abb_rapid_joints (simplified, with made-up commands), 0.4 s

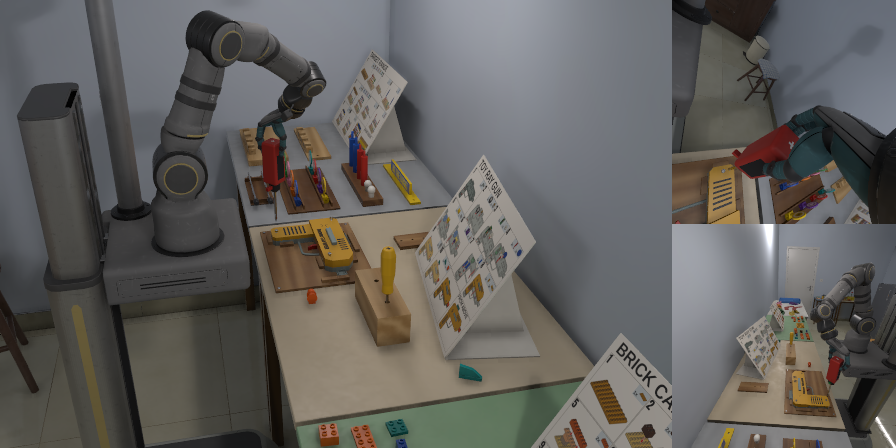R joints -1 15 37 112 -149 -65 67, 276 274 257, 0 0 -100, -70 71 0, 36, tips 12 13 105, 19 61 106, 5 61 105. Torso joints 582. Base. Camera 91 -1343 901, 18 87 -46, 98 -21 -1
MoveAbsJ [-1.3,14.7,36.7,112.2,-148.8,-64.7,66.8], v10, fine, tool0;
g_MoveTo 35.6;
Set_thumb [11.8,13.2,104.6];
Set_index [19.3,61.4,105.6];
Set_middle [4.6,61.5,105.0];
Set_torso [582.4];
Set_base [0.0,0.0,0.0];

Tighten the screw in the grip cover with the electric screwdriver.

MoveAbsJ [-1.2,15.7,36.3,113.2,-149.0,-63.2,65.6], v10, fine, tool0;
g_MoveTo 20.8;
Set_thumb [15.5,51.1,90.6];
Set_index [17.9,40.1,99.4];
Set_middle [4.1,44.2,98.8];
Set_base [0.0,0.2,0.0];
